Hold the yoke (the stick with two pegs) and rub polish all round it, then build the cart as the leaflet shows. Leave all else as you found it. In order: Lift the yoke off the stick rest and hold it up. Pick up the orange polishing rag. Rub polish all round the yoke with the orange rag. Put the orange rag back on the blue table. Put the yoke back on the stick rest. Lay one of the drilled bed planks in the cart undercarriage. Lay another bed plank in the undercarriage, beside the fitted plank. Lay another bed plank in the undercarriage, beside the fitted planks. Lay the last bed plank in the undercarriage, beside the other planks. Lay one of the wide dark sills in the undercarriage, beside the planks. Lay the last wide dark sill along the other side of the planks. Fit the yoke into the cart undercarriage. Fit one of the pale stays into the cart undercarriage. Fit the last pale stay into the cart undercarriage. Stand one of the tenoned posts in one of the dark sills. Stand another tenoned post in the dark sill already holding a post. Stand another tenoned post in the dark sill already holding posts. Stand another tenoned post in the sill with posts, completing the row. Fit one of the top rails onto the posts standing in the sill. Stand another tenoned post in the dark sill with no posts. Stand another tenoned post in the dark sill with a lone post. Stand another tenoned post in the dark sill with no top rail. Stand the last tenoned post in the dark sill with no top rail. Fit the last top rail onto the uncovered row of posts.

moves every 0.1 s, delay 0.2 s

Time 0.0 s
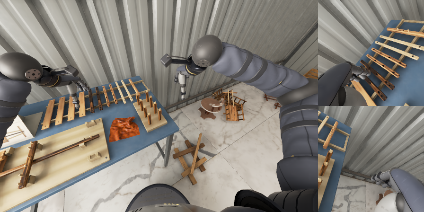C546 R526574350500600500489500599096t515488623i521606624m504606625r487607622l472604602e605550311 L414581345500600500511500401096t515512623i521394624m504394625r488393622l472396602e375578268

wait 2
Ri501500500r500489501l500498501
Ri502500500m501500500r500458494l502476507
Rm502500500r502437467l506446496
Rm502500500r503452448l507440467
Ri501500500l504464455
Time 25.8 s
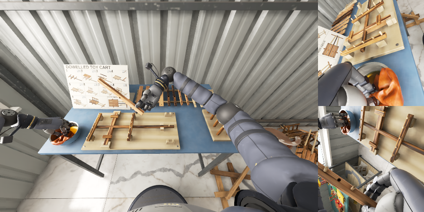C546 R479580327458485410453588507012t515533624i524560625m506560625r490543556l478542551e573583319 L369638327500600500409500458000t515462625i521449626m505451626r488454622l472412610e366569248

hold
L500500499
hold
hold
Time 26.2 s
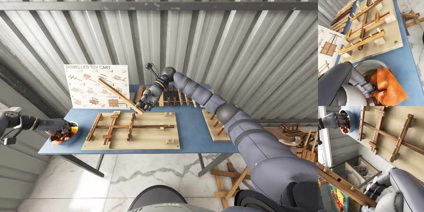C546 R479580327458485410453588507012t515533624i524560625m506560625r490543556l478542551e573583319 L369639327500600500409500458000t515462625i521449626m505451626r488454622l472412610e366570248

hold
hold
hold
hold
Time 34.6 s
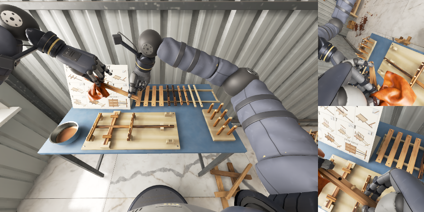C546 R471575342460578453494549587012t515533624i525560625m505559626r490543556l478542551e568550325 L441560343507594534404498527000t515462625i522449626m505452625r488454622l472412610e378553280

R499497501508500498500 L489497507498500500500
R498494503515501497500e500483499 L479493513496500500500
R497492503517501497500e499483499 L475492511496498500500
R498492502517501497500e498486499 L478494506497495500500
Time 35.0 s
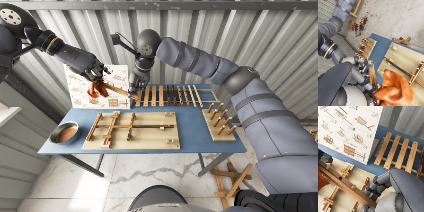C546 R471575343461584462496539592012t516533624i525560625m505559625r490543556l478542551e567546325 L436559345508595531404499528000t515462625i522449626m505451625r488454622l472412610e379552281

R498493501518500497500 L494497501497493500500
R498492501518500498500 L512499497496492501500
R499492501517501499500 L521500496496492501500
R500492501517501499500 L519499497496493500500
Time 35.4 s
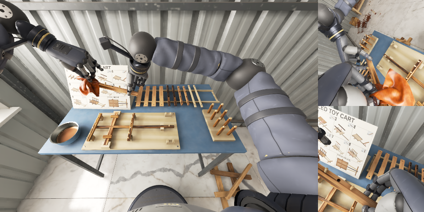C546 R470572345466593489499511599012t515533624i525560625m505559625r490543556l478542551e567541325 L435558346504597526401500517000t515462625i522449626m505451625r488454622l472412610e380551282

R500493501516500499500 L503495498497494499500
R499494500514500499500 L486491498497494499500
R499495500513500500500 L478489497497494499500
R499494500513500500500e499491498 L482490497497494499500
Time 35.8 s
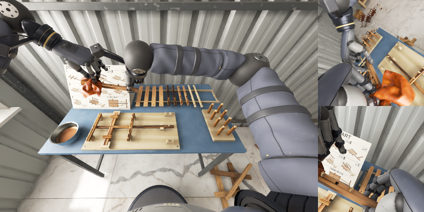C546 R470569346467594509499491600012t513533624i525559625m505560626r490543556l478542551e566538324 L435556345503598521400501508000t515462625i522449626m505451625r488454622l472412610e379550281

R501493500513501500500t502518494i497489496m500490496 L507495498497494499500e499495498
R501494499513500501500 L532499499497494500500
R502496500508500501500 L536491498
R502499501 L530483497499499500500
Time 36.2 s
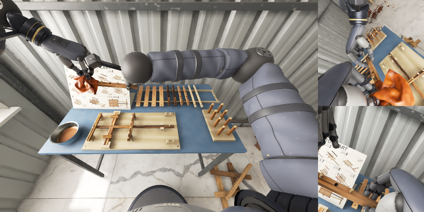C546 R470566347467590529499469595012t513533624i524559625m506560626r490543556l478542551e566535324 L439554344502599517400502499000t515462625i522449626m505451625r488454622l472412610e380548282

L530491499
R499500499t504519494m500490495 L531506501
R500499499501500500500 L522518504500499499500
R501498500504500500500 L510521505500498499500
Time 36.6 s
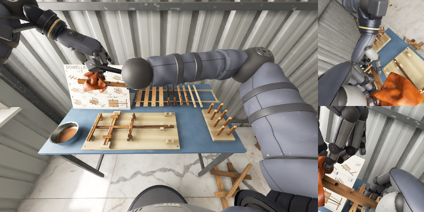C546 R470566347467590530500469595012t513533624i524559625m506560625r490543556l478542551e566535324 L452552344502599516400502498000t515462625i522449626m505451625r488454622l472412610e385546287

R501495500510500500500 L503510502498496499500e498502498
R500492499516500501500 L500495500496493499500
R501490497518499502500 L500487498496492498500
R503490498518499502500 L502487498496492498500
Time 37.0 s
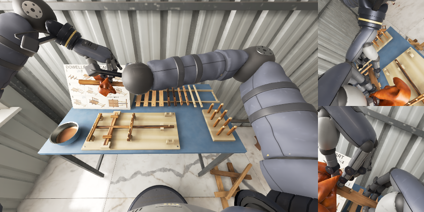C546 R470563348466583545500452588012t514532624i524558625m506559625r490543556l478542551e565533323 L453554345502599512401504490000t515462625i522449626m505451626r488454622l472412610e385547287

R503491499518500503500 L502487498496491498500
R502491499518500503500e497496499 L499487497496492498500
R502492498515500503500t504520493e498495499 L481484492496493498500
R502493498512499503500 L461481486497494498500
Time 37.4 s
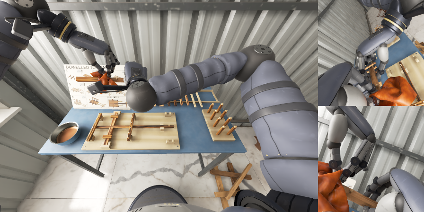C546 R471558348463567565501431572012t514532624i524558625m506559625r490543556l478542551e564532323 L453548343504600507403506478000t515462625i522449626m505451626r488454622l472412610e385544287

R501493498511499502500 L452479482498495498500
R501493498511500502500 L456480481497495498500
R503493498513500503500 L478484487496494498500e491492485
R504492498514499504500 L502488493496493498500e498492495
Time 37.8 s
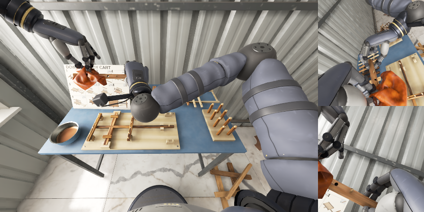C546 R472555348461555574503421561012t514532624i524558625m506559625r490543556l478542551e565532323 L436541337507600503405508470000t515462625i522449626m505451626r488454622l472412610e378543278

R505491498515499505500 L514490496496493498500
R505490498515499505500e498497500 L516490497496493498500
R504491497514498505500e498496499 L514490496496493497500
R503491497513498505500t505520493i498490496 L511490495497494497500
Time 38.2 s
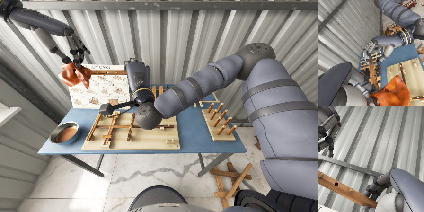C546 R473551347457535583508410542012t514532624i524558625m506559625r490543556l478542551e563531323 L438536334510599498409509460000t515462625i522449626m505451626r488454622l472412610e377540277

R502495498508499503500 L507494497498496498500
R501498500503500501500
hold
hold
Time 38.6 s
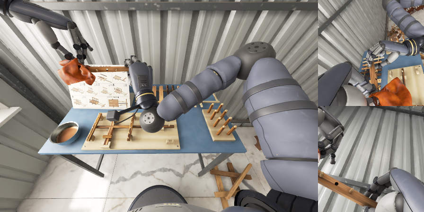C546 R474548346454522586511405530012t514532624i524558625m506559625r490543556l478542551e563531323 L442533333513599496412510454000t515462625i522449626m505451626r488454622l472412610e378539277

hold
hold
hold
hold
